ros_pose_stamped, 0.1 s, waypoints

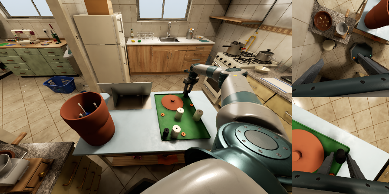R 549 -768 62, 0 0 -100, -18 -98 0, 48. L 367 481 501, 0 0 -100, 0 -100 0, 128. Base. Head -31 43. Camera 125 -44 689, 63 -37 -68, -51 -86 0
right_pose: {position: {x: 0.5491, y: -0.7685, z: 0.0621}, orientation: {x: -0.996, y: 0.089, z: 0.002, w: 0.001}}
right_gripper: {position: 0.0481}
left_pose: {position: {x: 0.3667, y: 0.4814, z: 0.5009}, orientation: {x: 1.000, y: 0.001, z: -0.001, w: 0.000}}
left_gripper: {position: 0.1280}
base: {forward: 0.0000, left: 0.0000, turn_left: 0.000}
head: {pan: -0.538, tilt: 0.752}

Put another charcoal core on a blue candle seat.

right_pose: {position: {x: 0.5486, y: -0.7686, z: 0.0485}, orientation: {x: -0.996, y: 0.089, z: 0.002, w: 0.000}}
left_pose: {position: {x: 0.3662, y: 0.4817, z: 0.5008}, orientation: {x: 1.000, y: 0.001, z: 0.000, w: 0.000}}
base: {forward: 0.0000, left: 0.0001, turn_left: 0.001}
head: {pan: -0.533, tilt: 0.750}
